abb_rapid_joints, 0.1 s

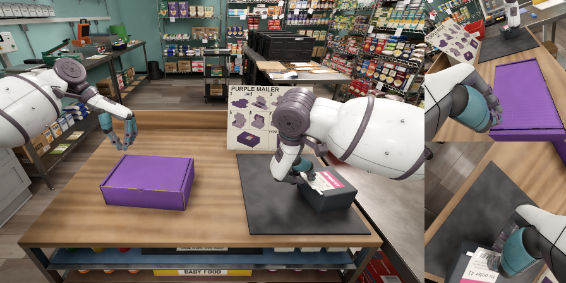R joints 106 49 -77 110 67 -100 -35, 696 -276 96, 18 -75 -64, 12 66 -74, 0, tips 22 43 153, 25 64 155, 9 54 93. L joints 102 44 -58 67 107 -92 -49, 812 299 144, -21 -4 -98, -25 97 1, 0, tips 21 -49 153, 30 -64 155, 6 -63 154. Torso joints 437. Base. Head 0 31. Camera 226 0 514, 85 0 -52, 0 -100 0
T_ROB_R: MoveAbsJ [106.4,48.6,-77.4,109.6,67.5,-99.7,-34.7], vmax, fine, tool0;
T_ROB_R: g_MoveTo 0.0;
T_ROB_R: Set_thumb [21.7,43.0,153.1];
T_ROB_R: Set_index [25.2,64.5,155.1];
T_ROB_R: Set_middle [8.5,54.4,92.8];
T_ROB_L: MoveAbsJ [101.6,44.0,-57.6,67.1,107.3,-92.0,-48.5], vmax, fine, tool0;
T_ROB_L: g_MoveTo 0.0;
T_ROB_L: Set_thumb [20.7,-49.4,152.9];
T_ROB_L: Set_index [29.9,-64.2,154.5];
T_ROB_L: Set_middle [6.0,-63.3,153.8];
Set_torso [436.8];
Set_base [0.0,0.0,0.0];
Set_head [0.0,31.4];

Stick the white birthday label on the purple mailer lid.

T_ROB_R: Set_thumb [21.6,46.3,153.1];
T_ROB_R: Set_index [25.6,62.5,154.3];
T_ROB_R: Set_middle [8.5,54.8,92.4];
T_ROB_L: Set_thumb [21.0,-50.8,152.0];
T_ROB_L: Set_index [29.6,-61.6,154.2];
T_ROB_L: Set_middle [6.0,-63.4,153.9];
